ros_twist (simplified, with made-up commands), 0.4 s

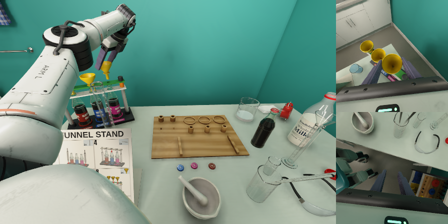R 377 -190 196, 12 17 -98, 81 -59 0, 42. L 417 776 330, -26 59 -76, 92 40 -1, 69. Base. Head 44 35. Camera 133 61 533, 59 57 -57, 69 -72 0

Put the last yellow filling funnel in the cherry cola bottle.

right_twist: {linear: {x: 0.000, y: 0.000, z: 0.000}, angular: {x: 0.00, y: 0.00, z: 0.00}}
right_gripper: {position: 0.042}
left_twist: {linear: {x: 0.000, y: 0.000, z: -0.037}, angular: {x: 0.00, y: 0.00, z: 0.00}}
left_gripper: {position: 0.067}
cmd_vel: {linear: {x: 0.000, y: 0.000}, angular: {z: 0.000}}
head: {pan: 0.00, tilt: 0.00}
